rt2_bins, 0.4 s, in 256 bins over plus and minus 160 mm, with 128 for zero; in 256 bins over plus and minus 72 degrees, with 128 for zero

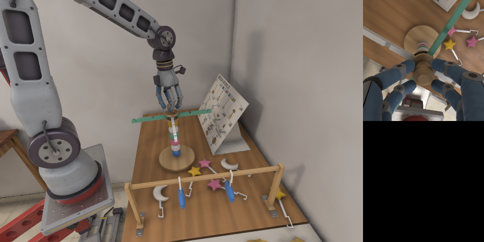R 694 47 1046, 1 -1 -100, 24 -97 1, 24, tips 18 -20 147, 18 20 147, -18 20 147, -18 -20 147. Base. Camera 457 -575 1382, 35 77 -53, 89 -45 -8

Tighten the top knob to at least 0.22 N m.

0 128 128 128 128 130 214 207 128 128 128 128 128 128 128 128 128 128 128 128 128 128 128
